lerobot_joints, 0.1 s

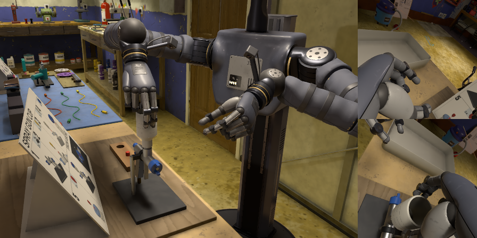R joints 103 30 -89 89 97 -61 7, 577 -22 1033, 0 -1 -100, 58 81 -1, 58, tips 15 10 124, 24 83 125, 6 83 125, -10 40 66, -21 39 59. L joints 60 53 -57 136 18 -79 141, 551 142 1043, 64 -64 -43, -71 -71 0, 23, tips 16 -20 125, 15 -74 126, 6 -43 74, -10 -40 66, -22 -39 59. Torso joints 615. Base. Camera 1115 513 1311, -73 -59 -35, -63 78 1
{"right_j1.pos": 103.4, "right_j2.pos": 29.5, "right_j3.pos": -89.3, "right_j4.pos": 88.9, "right_j5.pos": 97.5, "right_j6.pos": -61.1, "right_j7.pos": 6.7, "right_grip.pos": 60, "right_thumb_x.pos": 14.6, "right_thumb_y.pos": 10.2, "right_thumb_z.pos": 124.5, "right_index_x.pos": 23.6, "right_index_y.pos": 83.3, "right_index_z.pos": 125.3, "right_middle_x.pos": 6.4, "right_middle_y.pos": 83.2, "right_middle_z.pos": 125.4, "right_ring_x.pos": -9.6, "right_ring_y.pos": 40.2, "right_ring_z.pos": 65.7, "right_little_x.pos": -21.4, "right_little_y.pos": 39.0, "right_little_z.pos": 59.3, "left_j1.pos": 60.2, "left_j2.pos": 53.3, "left_j3.pos": -57.2, "left_j4.pos": 135.6, "left_j5.pos": 18.3, "left_j6.pos": -79.3, "left_j7.pos": 140.6, "left_grip.pos": 24, "left_thumb_x.pos": 15.6, "left_thumb_y.pos": -20.4, "left_thumb_z.pos": 124.8, "left_index_x.pos": 15.2, "left_index_y.pos": -73.7, "left_index_z.pos": 125.6, "left_middle_x.pos": 6.5, "left_middle_y.pos": -43.1, "left_middle_z.pos": 74.2, "left_ring_x.pos": -9.8, "left_ring_y.pos": -40.2, "left_ring_z.pos": 65.9, "left_little_x.pos": -21.5, "left_little_y.pos": -38.9, "left_little_z.pos": 59.1, "t1.pos": 615.4, "forward.pos": 0.0, "left.pos": 0.0, "turn_left.pos": 0.0}

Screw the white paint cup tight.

{"right_j1.pos": 98.9, "right_j2.pos": 26.8, "right_j3.pos": -83.9, "right_j4.pos": 78.5, "right_j5.pos": 111.3, "right_j6.pos": -67.8, "right_j7.pos": -24.8, "right_grip.pos": 61, "right_thumb_x.pos": 14.5, "right_thumb_y.pos": 9.6, "right_thumb_z.pos": 124.5, "right_index_x.pos": 23.5, "right_index_y.pos": 83.3, "right_index_z.pos": 125.3, "right_middle_x.pos": 6.5, "right_middle_y.pos": 83.2, "right_middle_z.pos": 125.6, "right_ring_x.pos": -9.6, "right_ring_y.pos": 40.2, "right_ring_z.pos": 65.8, "right_little_x.pos": -21.2, "right_little_y.pos": 39.0, "right_little_z.pos": 59.4, "left_j1.pos": 60.1, "left_j2.pos": 53.3, "left_j3.pos": -57.2, "left_j4.pos": 135.6, "left_j5.pos": 18.3, "left_j6.pos": -79.2, "left_j7.pos": 140.6, "left_grip.pos": 24, "left_thumb_x.pos": 15.6, "left_thumb_y.pos": -20.4, "left_thumb_z.pos": 124.8, "left_index_x.pos": 15.2, "left_index_y.pos": -73.6, "left_index_z.pos": 125.6, "left_middle_x.pos": 6.5, "left_middle_y.pos": -43.2, "left_middle_z.pos": 73.6, "left_ring_x.pos": -9.8, "left_ring_y.pos": -40.2, "left_ring_z.pos": 65.1, "left_little_x.pos": -21.3, "left_little_y.pos": -38.9, "left_little_z.pos": 59.1, "t1.pos": 615.5, "forward.pos": 0.0, "left.pos": 0.0, "turn_left.pos": 0.0}
